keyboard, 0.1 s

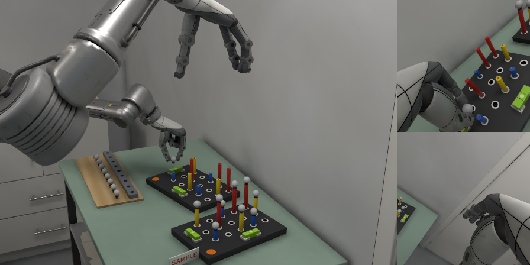R 19 229 939, 0 100 0, 92 0 40, 104, tips 9 -10 133, 25 112 135, 7 113 135, -11 113 131. L -83 687 1583, 0 100 0, -96 0 -28, 6, tips 16 -35 134, 17 -65 136, 7 -49 68, -11 -47 60. Base. Camera 792, 0 36 93, 100 0 0

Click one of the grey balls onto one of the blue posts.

L> f3 x6
